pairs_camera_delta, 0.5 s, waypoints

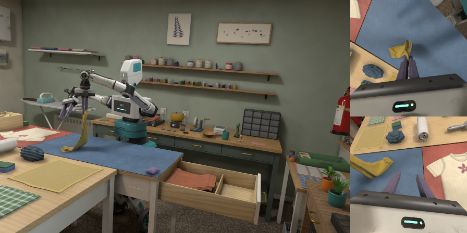R -858 4 1907, -14 83 -54, -90 13 42, 56. L -629 -27 1724, -8 98 17, 90 -1 44, 5. Base. Camera 724, 8 -98 -17

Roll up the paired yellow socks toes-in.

R: position x=+0 y=+0 z=+0 | L: position x=+5 y=+1 z=-11 rotation rx=+0.1 ry=+0.6 rz=-0.4 grip=-2
